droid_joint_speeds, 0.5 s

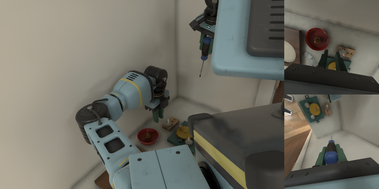R joints 141 9 -89 61 -84 95 -73, 618 -47 363, 28 -1 -96, 78 58 23, 29. L joints 108 29 -83 80 -98 91 -88, 582 164 89, -1 0 -100, 66 -75 0, 24. Torso joints 406. Base. Camera -118 282 695, 83 -7 -56, -15 -98 -9

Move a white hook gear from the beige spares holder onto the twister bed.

[0.00, 0.00, 0.00, 0.00, 0.00, 0.00, 0.00, 1.00, 0.01, -0.31, -0.01, -0.37, -0.02, -0.03, -0.06, 0.78, 0.000, 0.000, 0.000, 0.000]
